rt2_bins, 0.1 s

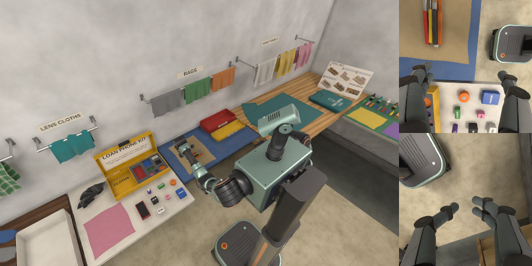R 325 -341 759, 0 1 -100, 92 -40 0, 24, tips 0 -21 146, 12 20 147, -12 20 147. L 584 123 922, 0 -17 -99, -100 1 0, 123, tips 0 71 146, 12 -69 147, -12 -69 147. Base. Camera -224 580 2072, 59 -42 -69, -60 -80 -3

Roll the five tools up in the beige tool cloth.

0 133 132 132 128 128 130 170 128 128 128 128 128 128 128 128 128 128 128 126 129 129 128 44 128 126 128 128 130 128 128 130 128 128 128 128
